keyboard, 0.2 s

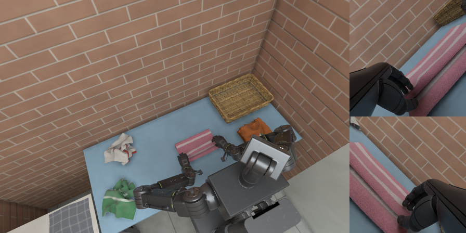R 183 1296 570, -25 90 35, -53 -43 74, 18, tips 12 24 104, 17 54 105, 3 55 105, -11 55 102, -23 57 92. L -27 1296 463, -10 91 41, 22 42 -88, 18, tips 13 -24 104, 17 -55 106, 3 -55 105, -10 -56 102, -23 -57 91. Base. Camera 1328, -6 85 52, 100 7 0

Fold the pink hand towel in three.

R> d8 s17 k1 q1 l1 x1 L> d7 s13 k1 e1
